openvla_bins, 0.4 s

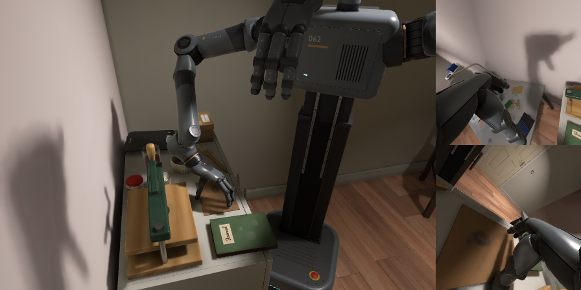R -12 183 977, 4 97 25, 96 3 -28, 96, tips 16 -15 121, 29 106 123, 6 107 125, -18 107 121. L 93 -115 468, 0 84 54, 42 -49 76, 96, tips 17 13 122, 29 -106 123, 6 -107 125, -18 -107 121. Camera 700, 0 -84 -54

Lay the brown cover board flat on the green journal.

156 124 134 128 128 128 255 129 129 128 128 128 128 128 128 128 128 128 128 128 128 128 128 128 128 255 128 128 128 128 128 128 128 128 128 128 128 128
